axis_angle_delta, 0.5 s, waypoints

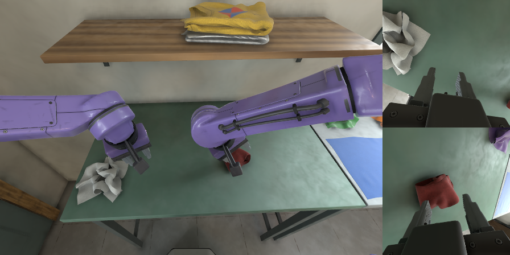R 424 -145 75, 23 -51 -83, 34 -76 56, 59. L 392 151 101, 19 -1 -98, 42 -90 9, 40. Base. Head 0 48. Camera 129 0 518, 67 0 -74, 0 -100 0

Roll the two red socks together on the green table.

right position: 1.1 -1.8 -3.5; rotation: 0.91 0.41 -0.11 4.2
left position: 0.0 0.0 0.0
base: 0.0 0.0 0.0
